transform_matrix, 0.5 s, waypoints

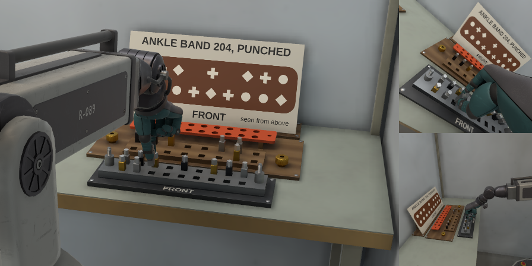R 632 200 65, 3 1 -100, 94 33 3, 0, tips 15 38 122, 16 60 122, 7 33 70, -8 29 64, -17 31 56. Base. Camera -280 -465 604, 78 48 -41, 53 -84 3
matrix: -0.332 0.943 0.032 0.632 0.943 0.332 0.007 0.200 -0.004 0.032 -0.999 0.065; gripper: 0.000; thumb: 0.015 0.038 0.122; index: 0.016 0.060 0.122; middle: 0.007 0.033 0.070; ring: -0.008 0.029 0.064; little: -0.017 0.031 0.056
base: 0.000 0.000 0.000

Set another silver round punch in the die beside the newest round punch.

matrix: -0.333 0.943 0.029 0.633 0.943 0.333 0.007 0.200 -0.003 0.029 -1.000 0.054; thumb: 0.017 0.051 0.117; index: 0.018 0.050 0.119; ring: -0.008 0.029 0.063; little: -0.017 0.031 0.057
